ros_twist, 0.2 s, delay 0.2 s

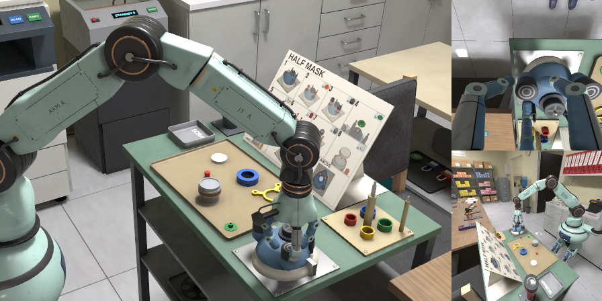R 444 -360 90, 1 0 -100, 49 87 1, 48, tips 0 -32 147, 28 16 146, -28 16 146. Base. Camera -190 -1086 896, 46 72 -52, 85 -52 3

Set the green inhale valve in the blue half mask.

twist: {linear: {x: 0.001, y: 0.005, z: 0.076}, angular: {x: 0.00, y: 0.00, z: 0.00}}
gripper: {position: 0.042}
thumb: {thumb_x: 0.000, thumb_y: 0.031, thumb_z: 0.000}
index: {index_x: -0.020, index_y: -0.009, index_z: 0.000}
middle: {middle_x: 0.018, middle_y: -0.014, middle_z: 0.003}
cmd_vel: {linear: {x: 0.000, y: 0.000}, angular: {z: 0.00}}
